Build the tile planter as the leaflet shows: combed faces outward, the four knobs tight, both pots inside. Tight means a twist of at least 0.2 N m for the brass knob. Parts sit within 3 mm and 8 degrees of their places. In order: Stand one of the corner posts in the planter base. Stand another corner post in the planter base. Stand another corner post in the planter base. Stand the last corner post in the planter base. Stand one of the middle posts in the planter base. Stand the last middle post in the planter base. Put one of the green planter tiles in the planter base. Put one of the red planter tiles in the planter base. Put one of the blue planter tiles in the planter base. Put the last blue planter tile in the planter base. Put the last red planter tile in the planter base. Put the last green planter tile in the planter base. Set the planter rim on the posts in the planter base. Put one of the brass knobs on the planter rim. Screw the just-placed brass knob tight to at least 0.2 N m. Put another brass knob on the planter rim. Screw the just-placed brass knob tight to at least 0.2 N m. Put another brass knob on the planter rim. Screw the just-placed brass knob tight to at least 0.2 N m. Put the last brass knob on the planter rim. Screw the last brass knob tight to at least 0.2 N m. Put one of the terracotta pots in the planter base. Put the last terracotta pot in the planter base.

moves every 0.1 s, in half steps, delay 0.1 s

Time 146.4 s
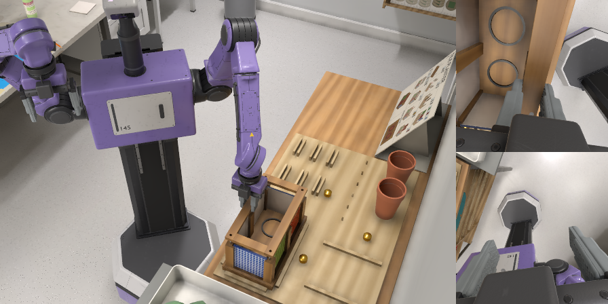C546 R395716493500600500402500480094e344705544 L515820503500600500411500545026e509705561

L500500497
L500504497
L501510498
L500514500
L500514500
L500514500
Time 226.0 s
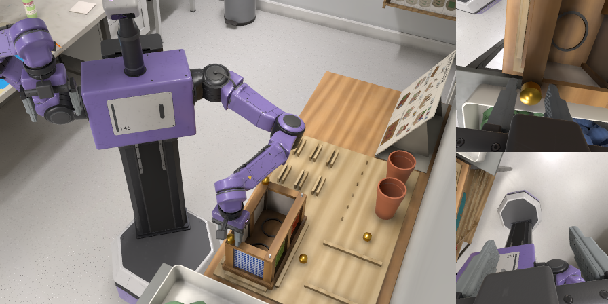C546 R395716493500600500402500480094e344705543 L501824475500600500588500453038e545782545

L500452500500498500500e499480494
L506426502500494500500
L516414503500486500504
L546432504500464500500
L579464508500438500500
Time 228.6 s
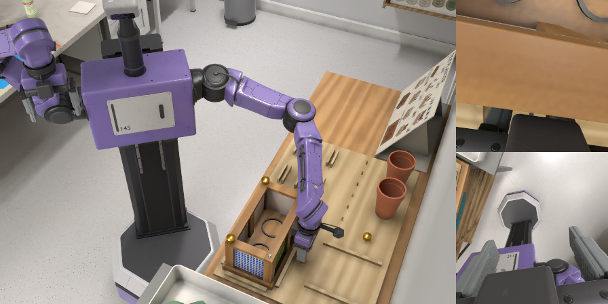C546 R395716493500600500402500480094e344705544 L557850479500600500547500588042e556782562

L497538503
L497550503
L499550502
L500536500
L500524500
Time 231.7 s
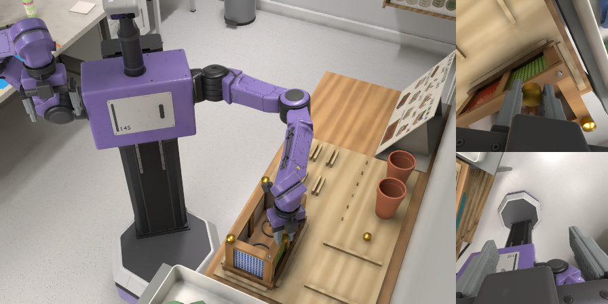C546 R395716493500600500402500480094e344705543 L537812466500600501411500455026e550761549

L460474473498354499500e472460471
L464484475498366499500e474466476
L471514481498392499500e481484479
L479544485499420502500e490506487
L488564493499450502500
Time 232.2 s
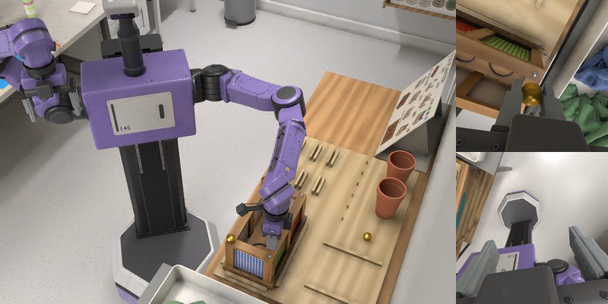C546 R395716493500600500402500480094e344705543 L529810461500600500481500402026e544754544

L495566496
L498548499
hold
hold
L499502502
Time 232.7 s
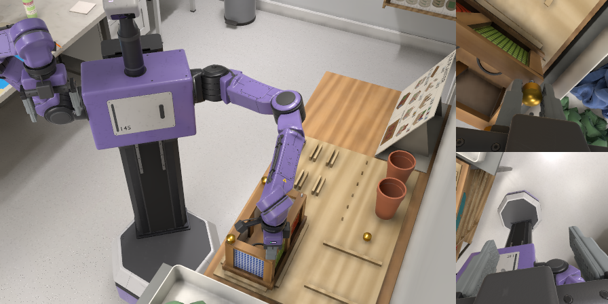C546 R395716493500600500402500480094e344705543 L528820460500600500497500400026e544757543

hold
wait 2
L500500500
L501502498501498498500
L501506498
L501510498
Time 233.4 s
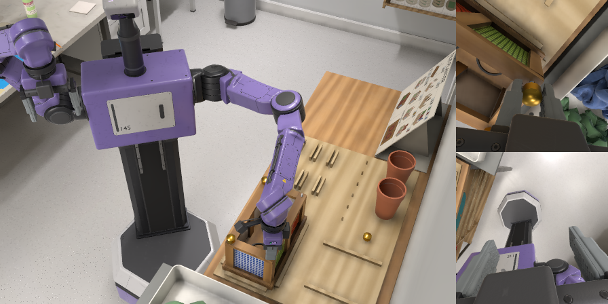C546 R395716493500600500402500480094e344705544 L528820460500600500498500400026e544758543

L502512501500500500500
L502514501
L502514501
L500514500
hold
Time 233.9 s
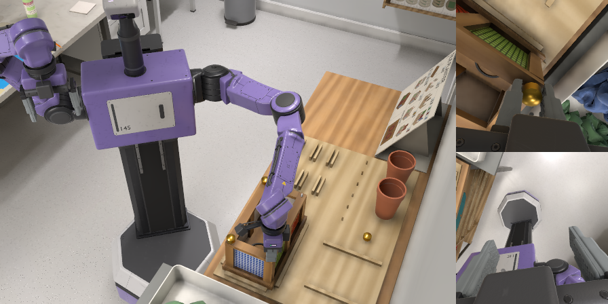C546 R395716493500600500402500480094e344705544 L529823460500600500498500400026e544758542

hold
L500502500
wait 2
L500502500500546500500e503514500
L500504500500594500500
L500504500500632500500
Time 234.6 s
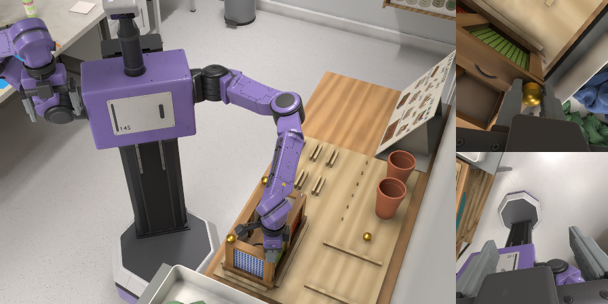C546 R395716493500600500402500480094e344705543 L529823460500600500493500400026e544759542

L500504500500648500500e504526498
L500504500500652500500
L500504500500654500500e504528501
L500504500500656500500
L500504500500656500500e503530500
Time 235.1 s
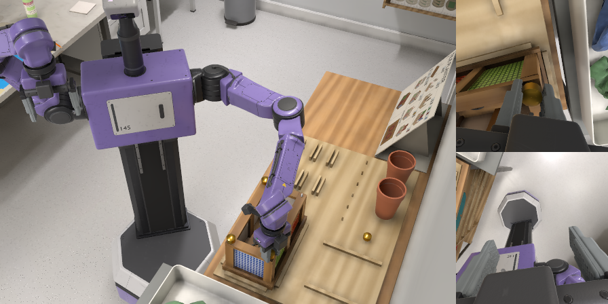C546 R395716493500600500402500480094e344705543 L529823460500600500421500439026e545763542

L500504500500656500500
L500504500500656500500e503530500
L500504500500656500500
L500504500500656500500
L500504500500656500500e498528499
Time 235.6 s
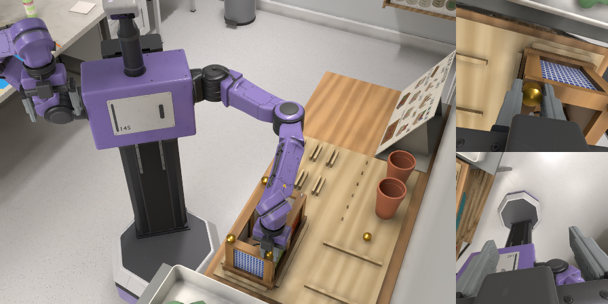C546 R395716494500600500402500480094e344705544 L528823460500600500413500549026e545768543

L500504500500656500500
L500504500500656500500
L500504500500654500500e499524502
L500504500500654500500
L500504500500656500500e497528500
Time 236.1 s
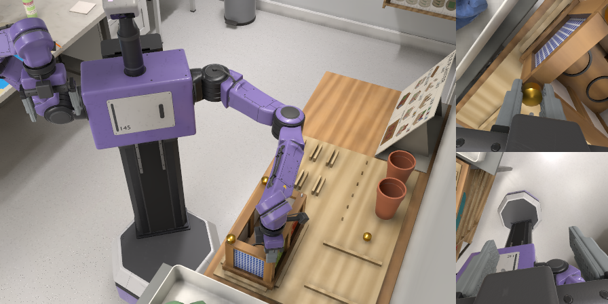C546 R395716494500600500402500480094e344705543 L528824460500600500501500600026e545773543

L500504500500656500500
L500504500500656500500e496528499
L500504500500656500500
L500504500500656500500e496524499
L500504500500656500500
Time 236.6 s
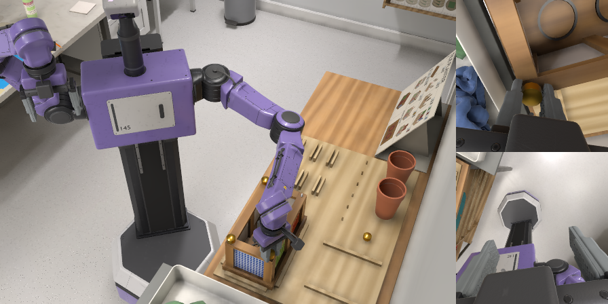C546 R395716494500600500402500480094e344705543 L528824461500600500588500548026e544777542

L500504500500656500500e494524498
L500504500500656500500
L500504500500648500500e491530498
L500504500500608500500
L500502500500562500500
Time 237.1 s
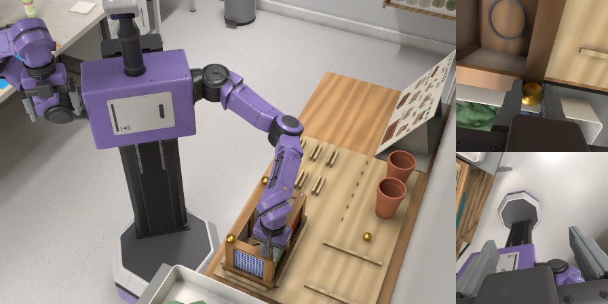C546 R395716493500600500402500480094e344705543 L529824461500600500585500448026e543781542

hold
hold
hold
hold
L500504500500452500518
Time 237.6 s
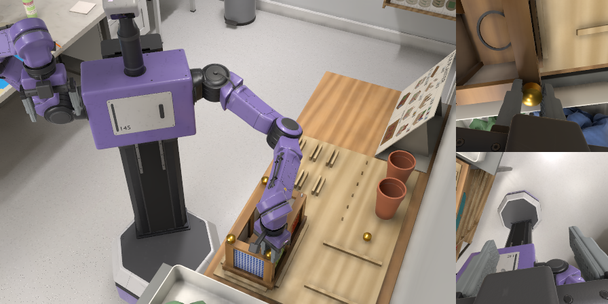C546 R395716493500600500402500480094e344705543 L529824461500600500568500427026e543783542

L500502500500402500500e506486502
L500502500500362500500
L500502500500346500500e506480499
L500502500500340500500
L500502500500338500500e506478502
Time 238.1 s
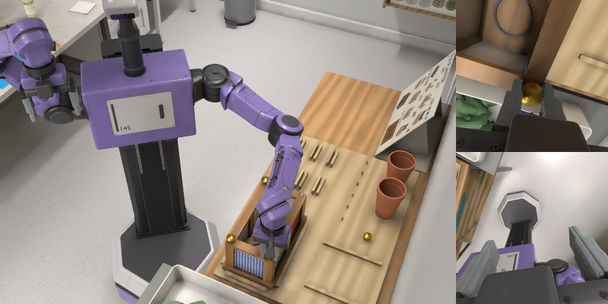C546 R395716494500600500402500480094e344705544 L529824461500600500598500479026e544780542

L501500498500338500500
L500498500500338500500e504476501
L500496500500338500500
L500498500500338500500e503480503
L500498500500338500500
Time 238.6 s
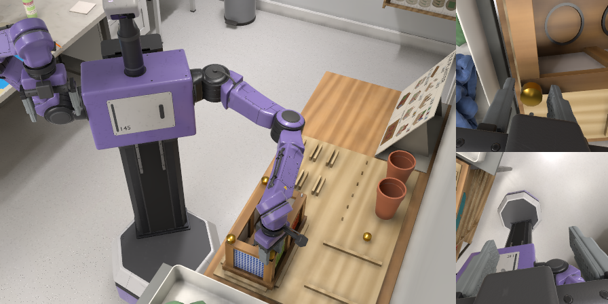C546 R395716493500600500402500480094e344705544 L529824461500600500562500578044e545775543

L500500500500338500500e501482498
L498498499500338500500
L500498500500338500500
L500498500500338500500e500478500
L500498500500338500500
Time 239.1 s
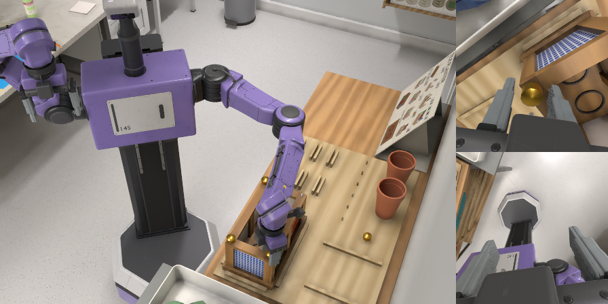C546 R395716493500600500402500480094e344705543 L528824460500600500467500594044e545771543

L500500500500338500500e498480499
L500500500500338500500
L500500500500340500500e499478502
L500500500500340500500
L499500502499340502500e498476499
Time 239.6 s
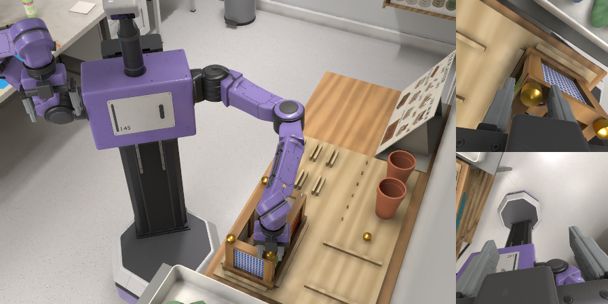C546 R395716493500600500402500480094e344705544 L529824460501600500400501501044e545766543

L500498500499338502500
L500500500499338502500e497476500
L500500500500354500460
L500500500500436500460e498496499
L500498500500532500466
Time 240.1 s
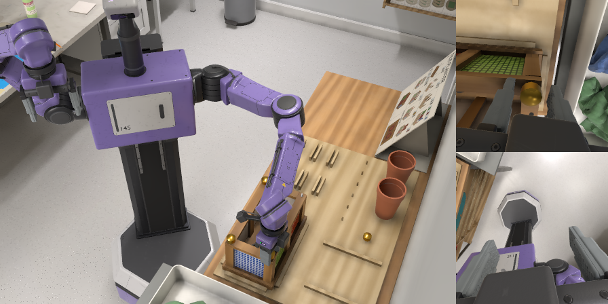C546 R395716493500600500402500480094e344705543 L529824460500600500453500412034e544761542

L500498500500608500500e504520501
L500498500500644500500
L500498500500658500500e504528501
L500498500500660500500
L500498500500662500500e503530500
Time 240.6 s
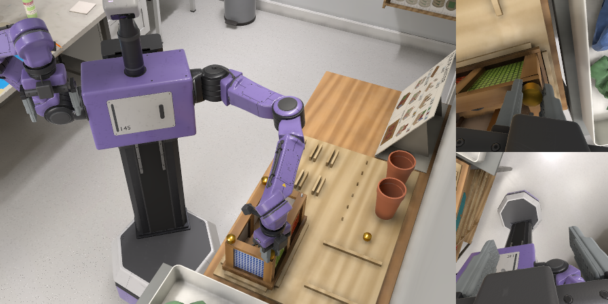C546 R395716493500600500402500480094e344705544 L529824460500600500414500449026e545764543

L500498500500662500500
L500498500500662500500
L500498500500662500500e501522498
L500498500500660500500
L500498500500662500500e499528502
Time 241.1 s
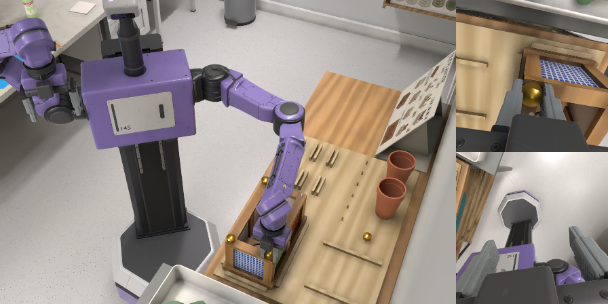C546 R395716493500600500402500480094e344705543 L528824460500600500411500545026e545768543

L500498500500662500500
L500498500500662500500e497526497
L500498500500662500500
L500498500500662500500e495526496
L500498500500662500500
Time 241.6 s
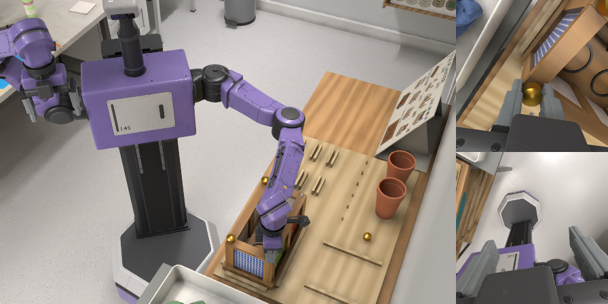C546 R395716493500600500402500480094e344705544 L528824460500600500501500600026e545773543

L500498500500662500500e496526499
L500498500500662500500
L500498500500662500500e494526498
L500498500500660500500
L500498500500660500500
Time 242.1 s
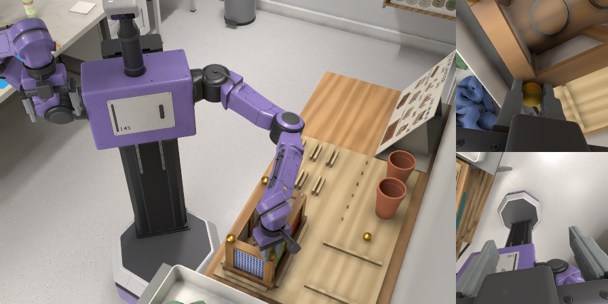C546 R395716493500600500402500480094e344705544 L528824460500600500594500533026e544778542

L500498500500662500500e493526499
L500498500500654500500
L500498500500612500500
L500498500500564500500
hold
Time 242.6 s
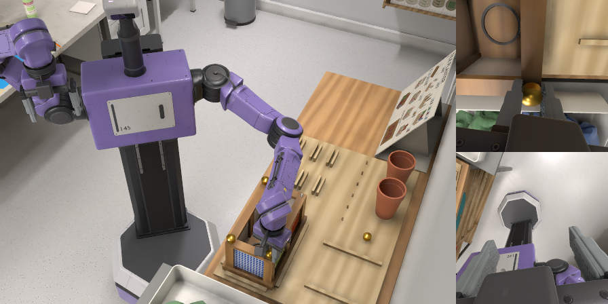C546 R395716493500600500402500480094e344705544 L529824460500600500580500441026e543782542

hold
hold
hold
L500498500500452500518
L500498500500402500500e503488500
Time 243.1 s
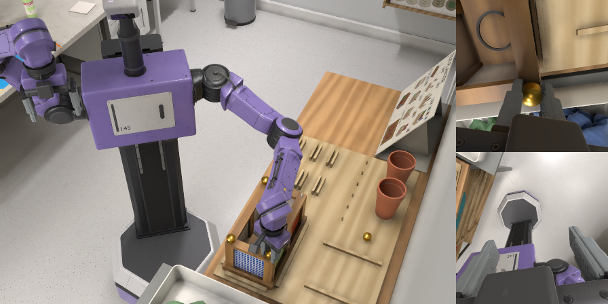C546 R395716493500600500402500480094e344705543 L529824460500600500568500427026e543783542

L500498500500362500500
L500498500500346500500e506480502
L500498500500340500500
L500500500500338500500e504482501
L500500500500338500500
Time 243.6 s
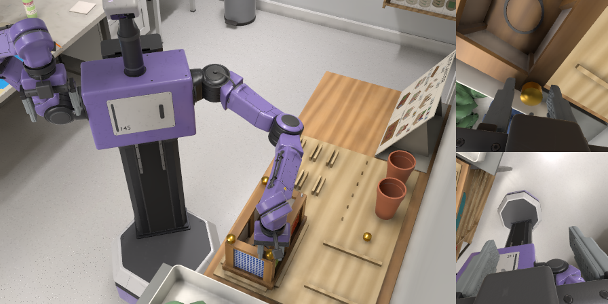C546 R395716493500600500402500480094e344705543 L528824460500600500600500501044e544779542

L500500500500338500500
L500500500500338500500e505478504
L500498500500338500500
L500498500500340500500e503480503
L500500500500340500500
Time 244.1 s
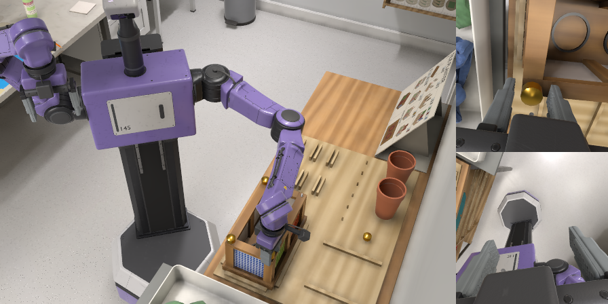C546 R395716493500600500402500480094e344705543 L529824460500600500543500590044e545775542

L500500500500338500500e502482501
L500500500500338500500
L499498502500338500500
L499500502500338500500e500476500
L500500503500338500500
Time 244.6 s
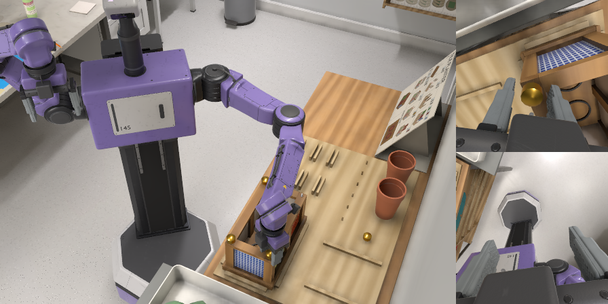C546 R395716493500600500402500480094e344705543 L528824460500600500438500578044e545770543

L502500501500338500500e498480496
L500498500500340500500
L500498500500340500500e497478497
L500500500500338500500
L500500500499338502500e499478502
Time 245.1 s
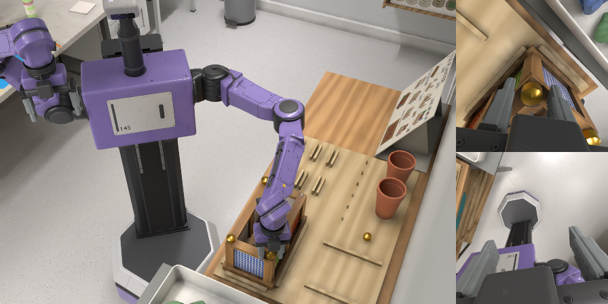C546 R395716493500600500402500480094e344705543 L529824460501600500402501479044e545765543

L500500500499338502500
L500498500499354502460
L500498500500438500460e499492502
L500498500500532500463
L500500500500608500500e504524501
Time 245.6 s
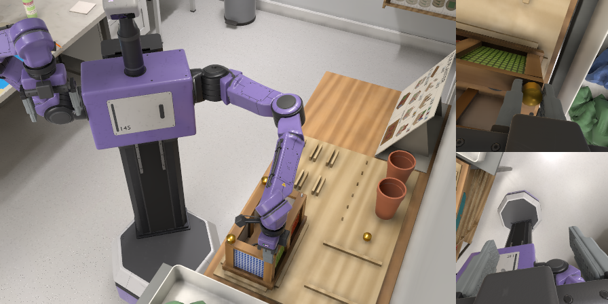C546 R395716493500600500402500480094e344705543 L529824460500600500460500408026e544760543

L500500500500644500500
L500500500500658500500e503526500
L500500500500660500500
L500500500500662500500e503526503
L500500500500662500500
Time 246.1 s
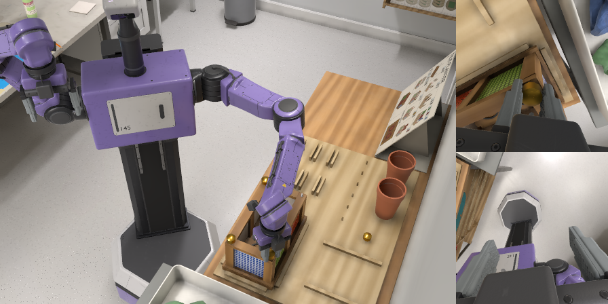C546 R395716493500600500402500480094e344705544 L529824460500600500405500469026e545765543

L500500500500662500500e503528500
L500500500500660500500
L500500500500660500500e498528499
L500500500500662500500
L500500500500662500500e499526502
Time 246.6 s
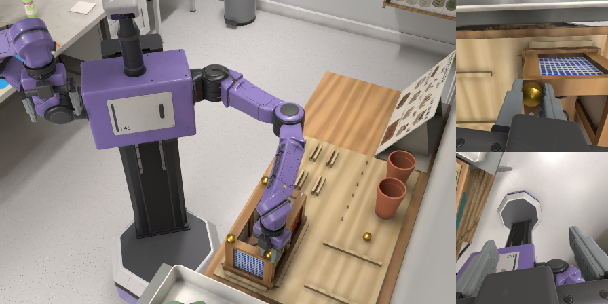C546 R395716493500600500402500480094e344705543 L528824460500600500430500571026e545770543

L500500500500662500500
L500500500500662500500e497528500
L500500500500662500500
L500500500500662500500
L500500500500662500500e496526499
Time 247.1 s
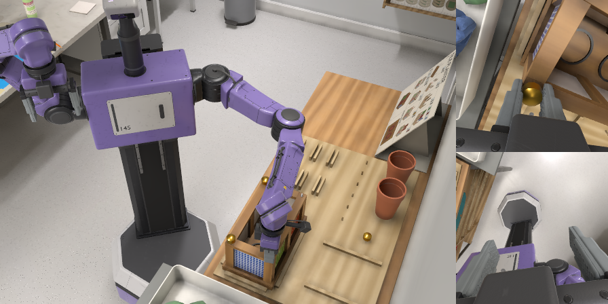C546 R395716493500600500402500480094e344705543 L528824460500600500523500597026e545775542

L500500500500662500500
L500500500500662500500
L500500500500662500500e494524498
L500500500500662500500
L500500500500662500500e493526496
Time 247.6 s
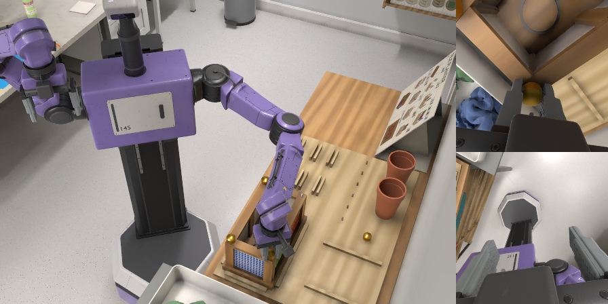C546 R395716493500600500402500480094e344705543 L528824460500600500597500523026e544779542

L500500500500652500500
L500500500500612500500
L500500500500564500500
hold
hold
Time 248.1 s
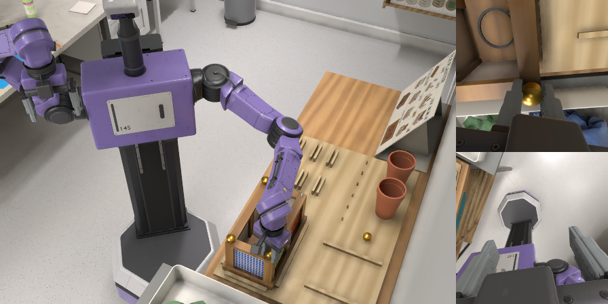C546 R395716493500600500402500480094e344705543 L529824460500600500571500429026e543782542

hold
hold
L500498500500452500518e500498500
L500498500500402500500
L500500500500362500500e504484501
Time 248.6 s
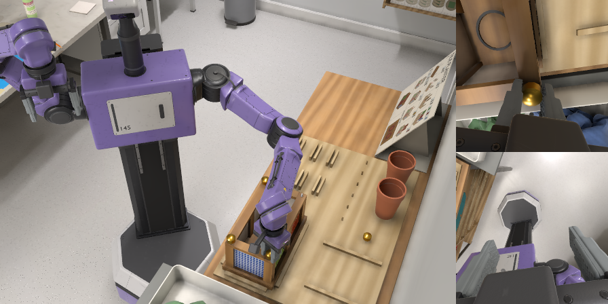C546 R395716493500600500402500480094e344705543 L529824460500600500571500430027e543782542

L500500500500346500500
L500500500500340500500e506480505
L500500500500338500500
L500498500500338500500e505482504
L500498500500338500500
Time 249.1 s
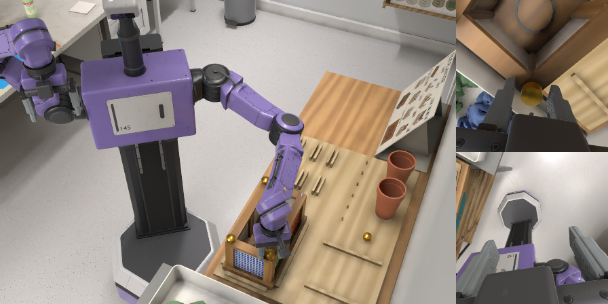C546 R395716493500600500402500480094e344705543 L528824460500600500599500512044e544778542

L500498500500338500500
L500500500500338500500e503478500
L502500501500338500500
L500500500500338500500e503480505
L500498500500340500500
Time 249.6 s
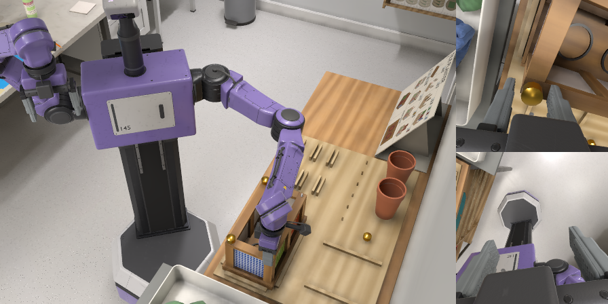C546 R395716493500600500402500480094e344705543 L529824460500600500522500598044e545774542

L500500500500340500500e502478501
L500500500500338500500
L500500500500338500500e500480500
L500500500500338500500
L500498500500338500500e498480499
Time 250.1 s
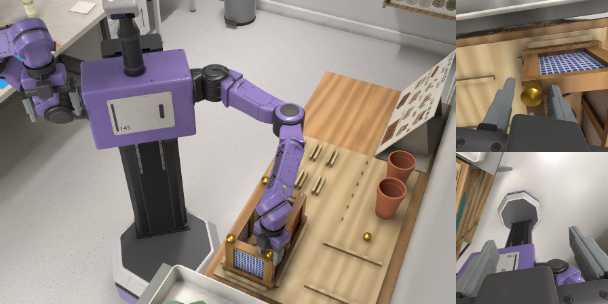C546 R395716493500600500402500480094e344705543 L528824460500600500422500563044e545769543

L500498500500338500500
L499500502500338500500e499478502
L500498500500338500500
L499500502500340500500e497476500
L500500500500340500500
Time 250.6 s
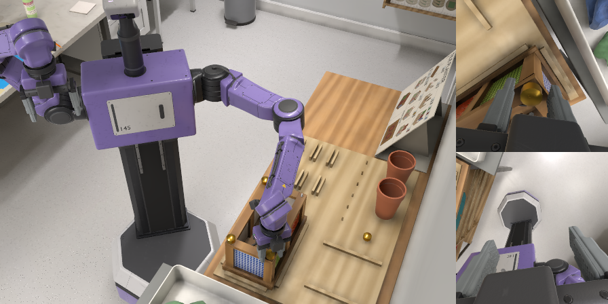C546 R395716493500600500402500480094e344705543 L529824460500600500405500468044e545764542

L500500500500356500460e497480503
L500498500499436502460
L500498500499532502474
L500500500499608502500e506520505
L500500500500644500500
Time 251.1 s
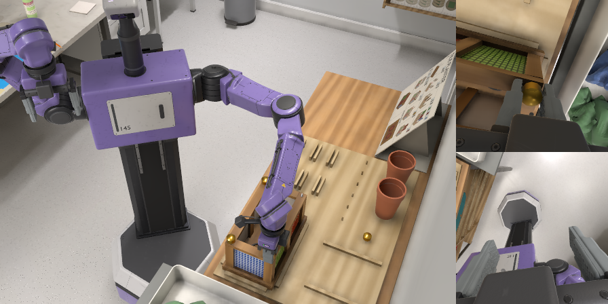C546 R395716493500600500402500480094e344705543 L528824460500600500457500410026e544761542

L500500500500656500500e505530504
L500500500500660500500
L500500500500660500500e503526503
L500500500500662500500
L500500500500662500500e503526500
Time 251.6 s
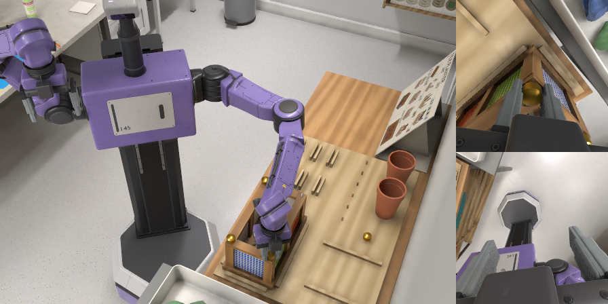C546 R395716493500600500402500480094e344705544 L528824460500600500400500491026e545766543

L500500500500662500500
L500500500500662500500e500528503
L500500500500662500500
L500500500500662500500e498526499
L500500500500662500500
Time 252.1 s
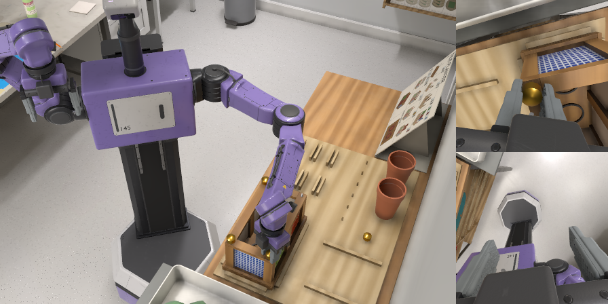C546 R395716493500600500402500480094e344705544 L528824460500600500439500579026e545771543

L500500500500662500500e497526497
L500500500500662500500
L500500500500662500500e497524500
L500500500500662500500
L500500500500662500500e496524499
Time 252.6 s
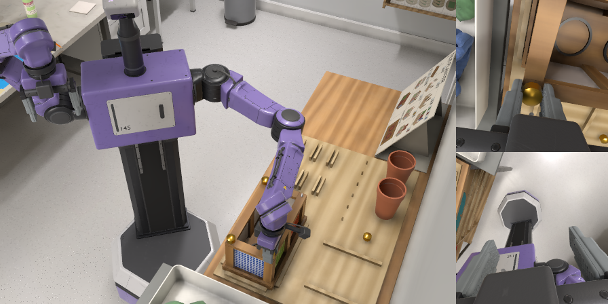C546 R395716493500600500402500480094e344705543 L528824460500600500554500584026e545775543

L500500500500660500500
L500500500500660500500e493528496
L500498500500662500500
L500498500500662500500e491530498
L500500500500654500500
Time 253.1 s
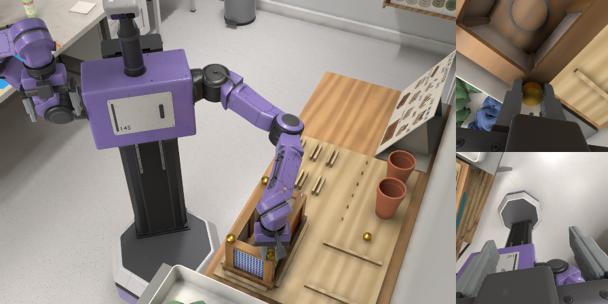C546 R395716493500600500402500480094e344705543 L528824460500600500599500490026e544780542

L500498500500612500500
L500498500500564500500
hold
hold
hold
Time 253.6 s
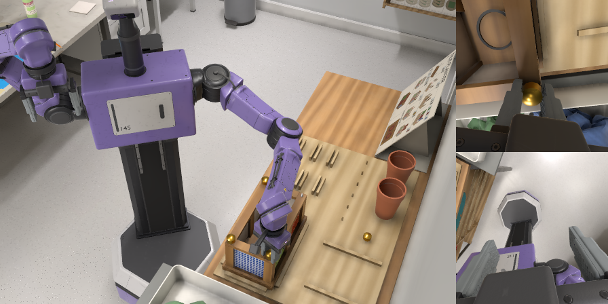C546 R395716493500600500402500480094e344705543 L528824460500600500569500428026e543783542

hold
L500498500500452500518
L500498500500402500500e504486501
L500500500500362500500
L500502500500346500500e506482502
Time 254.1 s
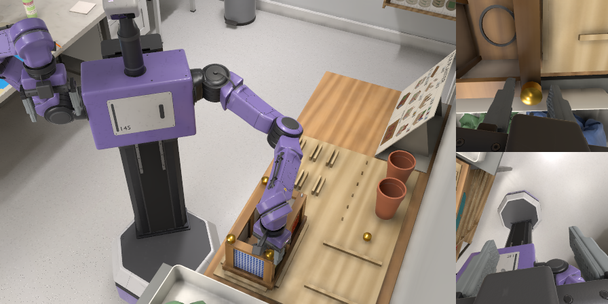C546 R395716493500600500402500480094e344705543 L528824460500600500581500442044e543782542

L500500500500342500500
L500500500500340500500e504480501
L502498501500340500500
L502498501500338500500e504480501
L499500502500338500500
